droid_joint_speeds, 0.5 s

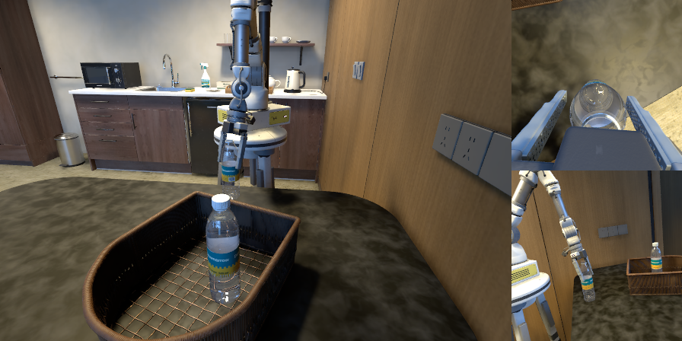R joints 45 30 0 140 -101 9 136, 245 -277 888, 4 -25 -97, -99 -16 0, 80. Torso joints 342. Camera 967 -730 1209, -73 57 -38, 62 79 1

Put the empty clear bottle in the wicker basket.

[0.01, 0.02, 0.01, -0.01, -0.03, 0.01, 0.03, 0.30, 0.000]
